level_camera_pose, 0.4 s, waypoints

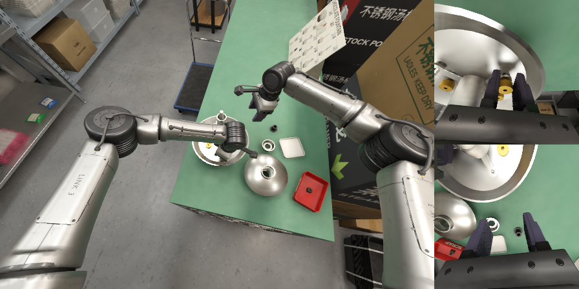R 152 526 391, -19 98 -2, -14 0 99, 52. L 25 624 262, -17 98 9, -49 0 -87, 23. Base. Camera 715, 0 90 43, 100 0 0
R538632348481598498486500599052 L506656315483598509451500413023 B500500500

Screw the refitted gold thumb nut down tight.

L506656315486598512434500425000
